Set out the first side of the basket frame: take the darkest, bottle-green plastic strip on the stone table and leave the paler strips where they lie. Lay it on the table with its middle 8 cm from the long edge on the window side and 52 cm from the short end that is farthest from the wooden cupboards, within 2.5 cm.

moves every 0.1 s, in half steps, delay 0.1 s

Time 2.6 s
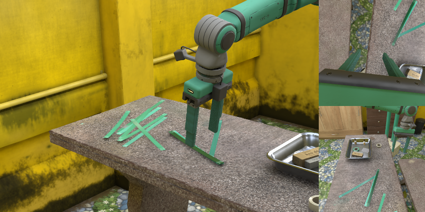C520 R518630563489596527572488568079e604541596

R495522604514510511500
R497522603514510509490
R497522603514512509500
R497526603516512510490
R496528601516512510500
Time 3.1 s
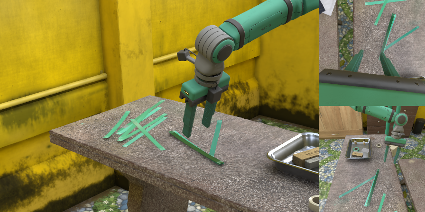C520 R516636589486591540579487559050e611544599

R497530598514510511500
R497534598514510511500
R498540598515512508500
R496542585513510507500
R497542569507506505500e502526499
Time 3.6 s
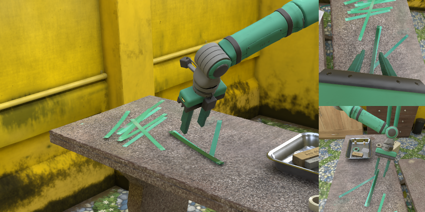C520 R515647619484583554587486548050e615553600

R497536551505502504500
R497530533
R498520519
hold
hold
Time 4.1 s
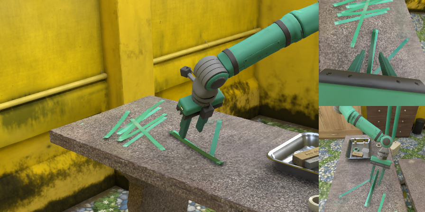C520 R515654627483581555588487547050e615557600

hold
hold
R505514497500500500488
R510528497500500500479
R508536498
R504536498
